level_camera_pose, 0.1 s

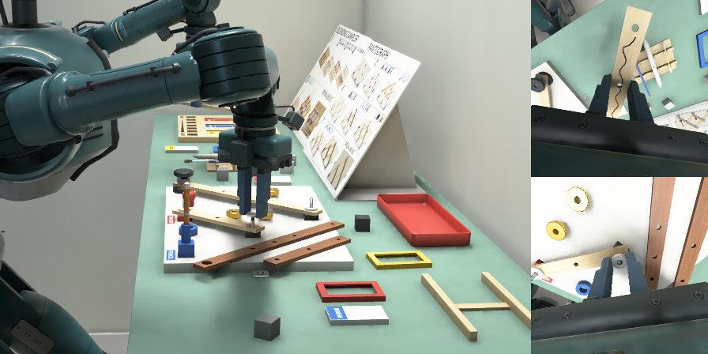R -10 396 1349, 0 100 -1, 83 0 -56, 21. L -126 302 1809, 0 100 0, 56 0 83, 25. Base. Camera 442, 1 25 97, 100 -2 0
R497599587500600499583500444021 L469575702500600500556500583025 B500500500

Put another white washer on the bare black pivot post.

R497600587500600499583500444016 L469575702500600500556500583019
